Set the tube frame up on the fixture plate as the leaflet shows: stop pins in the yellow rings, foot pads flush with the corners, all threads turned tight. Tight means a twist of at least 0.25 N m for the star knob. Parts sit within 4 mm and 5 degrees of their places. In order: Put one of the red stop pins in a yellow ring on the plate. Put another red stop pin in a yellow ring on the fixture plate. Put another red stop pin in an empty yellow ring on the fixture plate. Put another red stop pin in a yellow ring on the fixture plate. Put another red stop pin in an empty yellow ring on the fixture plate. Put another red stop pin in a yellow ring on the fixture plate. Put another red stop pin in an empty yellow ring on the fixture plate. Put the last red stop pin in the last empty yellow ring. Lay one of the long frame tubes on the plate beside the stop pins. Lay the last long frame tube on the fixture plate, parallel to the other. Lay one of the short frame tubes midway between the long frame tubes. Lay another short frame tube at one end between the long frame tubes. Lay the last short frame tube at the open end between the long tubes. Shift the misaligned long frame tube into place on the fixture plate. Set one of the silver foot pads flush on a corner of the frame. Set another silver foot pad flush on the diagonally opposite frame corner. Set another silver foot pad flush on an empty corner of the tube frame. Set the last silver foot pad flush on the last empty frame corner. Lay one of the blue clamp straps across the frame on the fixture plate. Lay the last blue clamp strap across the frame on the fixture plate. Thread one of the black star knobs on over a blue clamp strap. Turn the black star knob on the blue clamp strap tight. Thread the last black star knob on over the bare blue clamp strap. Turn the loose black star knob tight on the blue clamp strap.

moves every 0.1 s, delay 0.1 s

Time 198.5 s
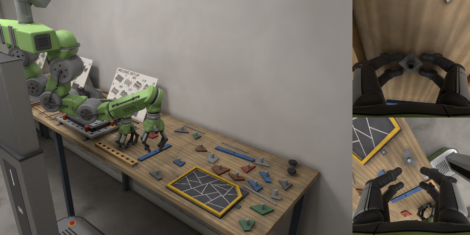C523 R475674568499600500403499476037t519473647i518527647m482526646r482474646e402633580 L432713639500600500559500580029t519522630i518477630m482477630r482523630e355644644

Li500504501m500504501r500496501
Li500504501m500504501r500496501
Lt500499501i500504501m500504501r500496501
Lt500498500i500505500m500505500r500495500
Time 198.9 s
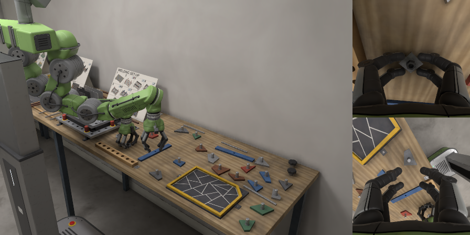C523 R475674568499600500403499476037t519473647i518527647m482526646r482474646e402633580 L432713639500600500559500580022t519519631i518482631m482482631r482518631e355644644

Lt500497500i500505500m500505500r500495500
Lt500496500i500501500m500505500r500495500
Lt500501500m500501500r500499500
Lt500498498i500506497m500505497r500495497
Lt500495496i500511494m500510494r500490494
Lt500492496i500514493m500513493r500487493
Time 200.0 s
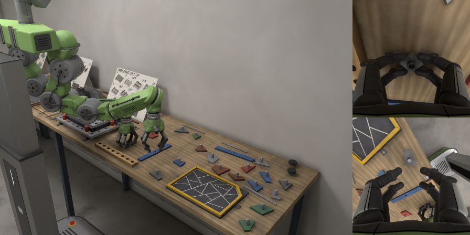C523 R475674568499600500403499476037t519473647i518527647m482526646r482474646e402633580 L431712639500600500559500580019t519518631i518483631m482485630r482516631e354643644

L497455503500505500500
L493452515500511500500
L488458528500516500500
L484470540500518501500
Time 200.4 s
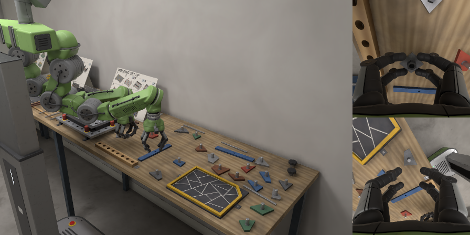C523 R475674568499600500403499476037t519473647i518527647m482526646r482474646e402633580 L430694644501600500568499573019t519518631i518483630m482485630r482516631e352639647

L481481548500518501500
Re501499500 L480490552500518501500e489507518
L479496552501518500500
L479499552501518500500
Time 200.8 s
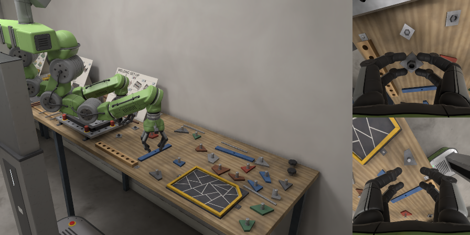C523 R475674568499600500403499476037t519473647i518527647m482526646r482474646e402633580 L422687664501600499585500552019t519518631i518483630m482485630r482516631e346642654

L479499552500518500500
L479500551500517501500
L479501549501517501500
L482501545501516500500
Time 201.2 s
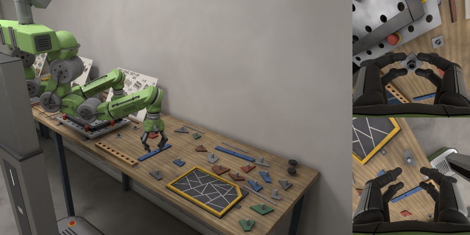C523 R475674568499600500403499476037t519473647i518527647m482526646r482474646e402633580 L414687686500600499596500528019t519518631i518483630m482485630r482516631e343644662

L484503539501514500500
L487505532501511500500
L489508525501509500500
L493511513501506500500
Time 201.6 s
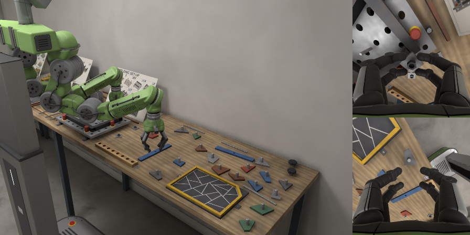C523 R475674568499600500403499476037t519473647i518527647m482526646r482474646e402633580 L408690702500600499600500509019t519518631i518483630m482485630r482516631e341646667

L497512504
L498509500
L499504499
hold
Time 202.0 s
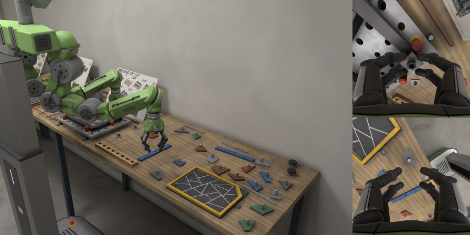C523 R475674568499600500403499476037t519473647i518527647m482526646r482474646e402633580 L407694704500600500600500505019t519518631i518483630m482485630r482516631e341648667

hold
hold
L500500498500499499500i500512494m500511494e498495499
L501501497500499498500e498497498
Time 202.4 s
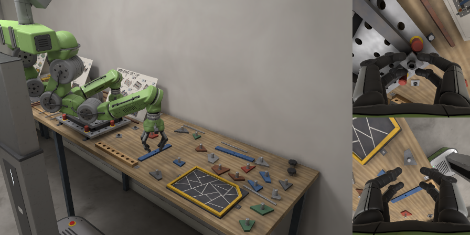C523 R475674568499600500403499476037t519473647i518527647m482526646r482474646e402633580 L407694704500600500600500506019t519518631i518483631m482485630r482516631e341647667

L500503497
L499506498
L499506500t500493496r500488494
L499507500m500510495
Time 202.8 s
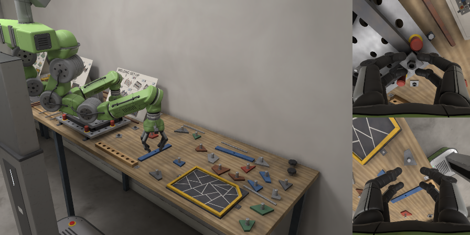C523 R475674568499600500403499476037t519473647i518527647m482526646r482474646e402633580 L407697703501600500600499506019t519518631i518483631m482485630r482516631e340648666

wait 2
L498500500
hold
Lt499495497i500509496m500508496r500491496
Lt500498499i500503499m500503499r500497499
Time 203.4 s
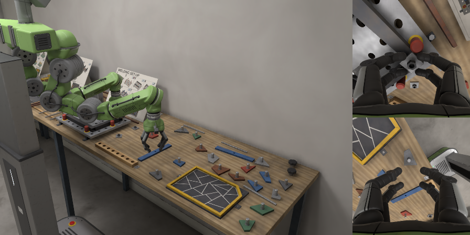C523 R475674568499600500403499476037t519473647i518527647m482526646r482474646e402633580 L407698703501600500600499506019t519518631i518483631m482485630r482516631e340648666

L498499500t500501500i500499500m500499500r500501500
Lt500501500
L499499500t500502500i500497500m500497500r500502500
Lt500503500i500497500m500497500r500503500
Lt500506500i500494500m500493500r500506500
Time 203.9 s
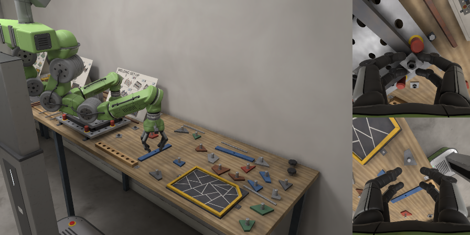C523 R475674568499600500403499476037t519473647i518527647m482526646r482474646e402633580 L407698703501600500600499506022t519519631i518481631m482483631r482518631e340648666

Lm500493500r500506500
Li500496500m500494500
hold
L498498500
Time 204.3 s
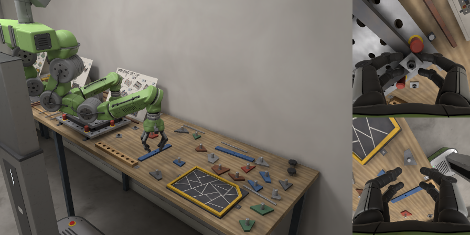C523 R475674568499600500403499476037t519473647i518527647m482526646r482474646e402633580 L407698703501600500600499506032t519525631i518476631m482476631r482524631e340648666

L498491500
L499483499500498500500t499501500i500498500m500498500r500502500
L500476495500491500500t499503500i500496500m500496500r500504500
L501472488500483500500t500503500m500497500
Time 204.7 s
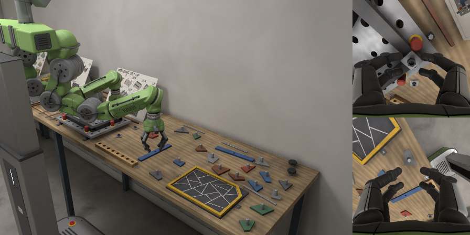C523 R475674568499600500403499476037t519473647i518527647m482526646r482474646e402633580 L407693703501600500600499509035t518525631i518475631m482475631r482525631e340646666

L502476478500477500500
L504484470500473501500
L505492466499472501500
L505495465499471500500
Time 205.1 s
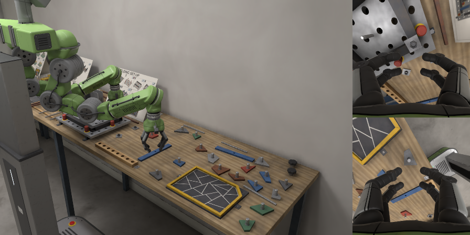C523 R475674568499600500403499476037t519473647i518527647m482526646r482474646e402633580 L409684693501600501590499543040t519528631i518472631m482472631r482528631e340641662

L505499465499471500500
L505501465499471500500
L505504466499472500500
L504508467499473500500
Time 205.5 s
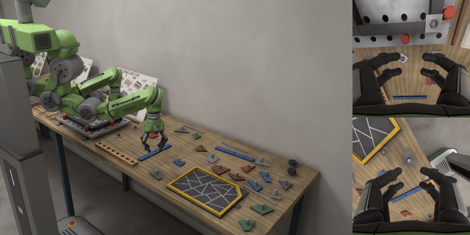C523 R475674568499600500403499476037t519473647i518527647m482526646r482474646e402633580 L412684678500600501564499577040t519528631i518472631m482472631r482528631e339639656

L504512473499475500500
L502516479499478500500
L501517487499482500500
L500517493500485500500
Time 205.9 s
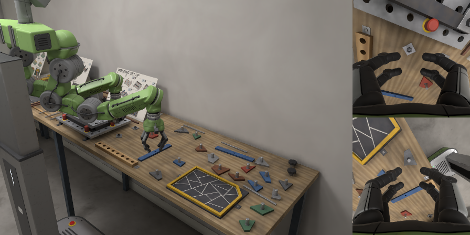C523 R475674568499600500403499476037t519473647i518527647m482526646r482474646e402633580 L414690667500600500534500594040t519528631i518472631m482472631r482528631e339639653

L500514497500490499500
L499512499500494499500
L498507499
L498503500
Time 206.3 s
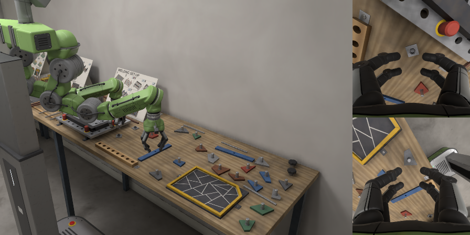C523 R475674568499600500403499476037t519473647i518527647m482526646r482474646e402633580 L414696666500600500520500598040t519528631i518472631m482472631r482528631e338641653

L499501500
hold
hold
hold
L498505501499511500500t500497499i500502499m500502499r500498499
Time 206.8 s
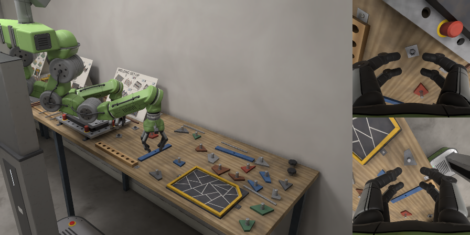C523 R475674568499600500403499476037t519473647i518527647m482526646r482474646e402633580 L414697666500600500520500598040t519528631i518472631m482472631r482528631e338641653

L498512502499522500500t500494499i500505498m500505498r500494498
L499516503500529500500t500498500i500501500m500501500r500499500
L499518502500530500500t500497500i500504499m500504499r500496499
L499520501500522499500t500495498i500507497m500507497r500493497
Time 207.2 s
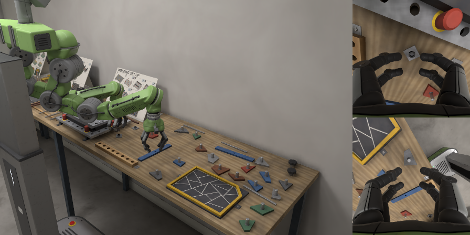C523 R475674568499600500403499476037t519473647i518527647m482526646r482474646e402633580 L414702667500600499551501586034t519524630i518474630m482475630r482525630e339645653

L498522500500511499500t500494498i500509497m500509497r500491497
L499519499500504500500t500503501i500498502m500497502r500502502
L499515500i500495503m500494503r500506503
L498510500
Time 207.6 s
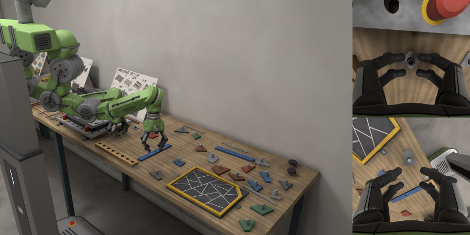C523 R475674568499600500403499476037t519473647i518527647m482526646r482474646e402633580 L414711667499600499564501577027t519522630i518479629m482479629r482520629e339648653

L498504500
hold
L499500500
hold
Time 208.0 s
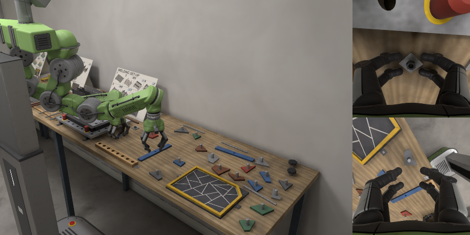C523 R475674568499600500403499476037t519473647i518527647m482526646r482474646e402633580 L414713667499600499564501577034t519525630i518475630m482475630r482524630e339648653

hold
Lt500496500i500503500m500503500r500498500
Lt500494500i500505500m500505500r500495500
hold
Li500505500m500505500r500495500
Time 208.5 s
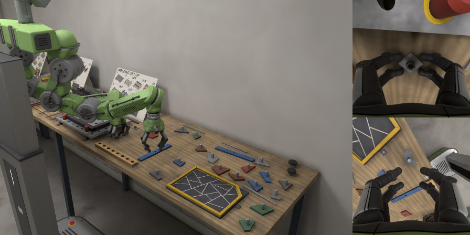C523 R475674568499600500403499476037t519473647i518527647m482526646r482474646e402633580 L414713667499600499564501577025t519520630i518479630m482479630r482521630e339648653

Lt500498500i500505500m500505500r500495500
Li500505500m500505500r500495500
Lt500498500i500505500m500505500r500495500
Lt500497500i500500501m500505500r500500501
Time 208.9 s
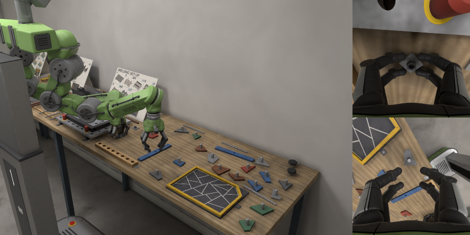C523 R475674568499600500403499476037t519473647i518527647m482526646r482474646e402633580 L414713667499600499564501577018t519518630i518484631m482484631r482517631e339648653

Lt500496500i500499500m500500499
Lt500500499i500503498m500503498r500497498
Lt500497498i500509496m500508496r500492496
Lt500495496i500513494m500513494r500488494
Lm500512494
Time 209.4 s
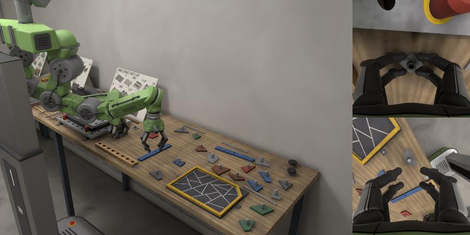C523 R475674568499600500403499476037t519473647i518527647m482526646r482474646e402633580 L414713667499600499564501577018t519517630i518484631m482484631r482517631e339648653

L499499500t500493497m500512494
L499497500t499493496i500513493
L499493500m500512493r500487493
L499488500
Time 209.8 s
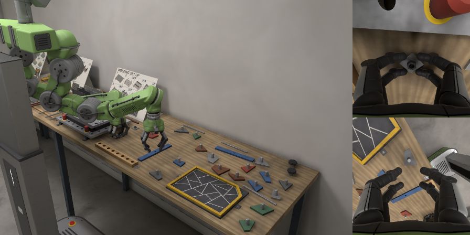C523 R475674568499600500403499476037t519473647i518527647m482526646r482474646e402633580 L414713667499600499564501577018t519518631i518484631m482484631r482517631e339648653

L498476500
Re500499500 L497462500500497499500e499493500
L490454500500489500500
L480455501500481500500
